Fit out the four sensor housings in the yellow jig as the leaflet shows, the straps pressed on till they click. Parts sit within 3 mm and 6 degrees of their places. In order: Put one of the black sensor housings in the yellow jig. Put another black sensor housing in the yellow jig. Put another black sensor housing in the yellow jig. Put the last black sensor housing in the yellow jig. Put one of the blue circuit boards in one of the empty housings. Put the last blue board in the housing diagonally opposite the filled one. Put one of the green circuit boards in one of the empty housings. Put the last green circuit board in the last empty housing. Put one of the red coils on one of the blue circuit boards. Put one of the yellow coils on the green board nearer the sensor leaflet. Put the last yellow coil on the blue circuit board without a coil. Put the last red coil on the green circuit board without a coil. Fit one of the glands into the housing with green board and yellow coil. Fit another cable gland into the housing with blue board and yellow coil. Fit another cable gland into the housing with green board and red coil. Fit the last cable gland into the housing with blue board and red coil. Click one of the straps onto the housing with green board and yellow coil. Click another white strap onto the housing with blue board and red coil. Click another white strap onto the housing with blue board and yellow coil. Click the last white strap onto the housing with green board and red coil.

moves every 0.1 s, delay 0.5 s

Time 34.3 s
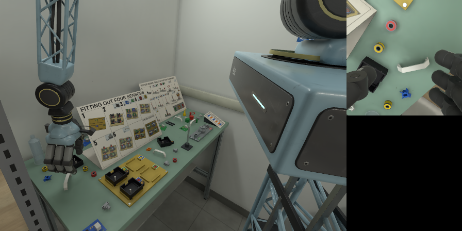C526 R412617380497600505498505400077t500449676i530549678m500549678r470549678e453439370

R501500500500500499500
R500500500
hold
hold
hold
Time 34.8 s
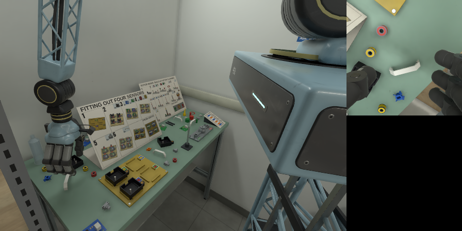C526 R413616377499600500497500400077t500449676i530549678m500549678r470549678e454438373

hold
R500499500e502500500
Re503500500
Re504500500
Re504500500
Re504501501
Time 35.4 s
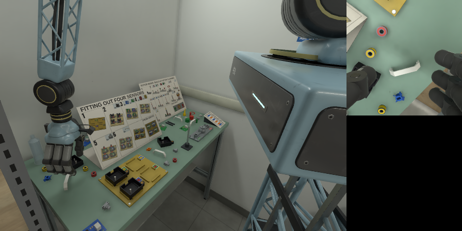C526 R413616377500600500497500400077t500449676i530549678m500549678r470549678e454438373

Re505501501
Re506502500
Re507502500
Re507502500
R500499500e508503500
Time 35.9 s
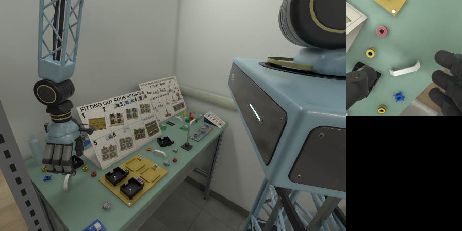C526 R413616378500600500497500400077t500449676i530549678m500549678r470549678e456439373

Re509503500
Re509504500
Re509504500
Re509505500
Re510504500
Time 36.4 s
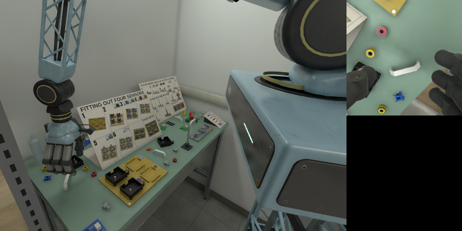C526 R413615377500600500497500400077t500449676i530549678m500549678r470549678e459440373

Re510505500
Re510505500
Re510505500
Re510505499
Re510506499
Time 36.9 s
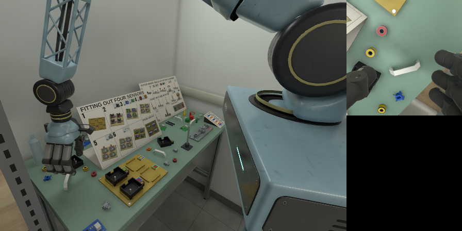C526 R413615377500600500497500400077t500449676i530549678m500549678r470549678e463442373

Re511506499
Re511507500
Re511507499
Re511507499
Re511507499
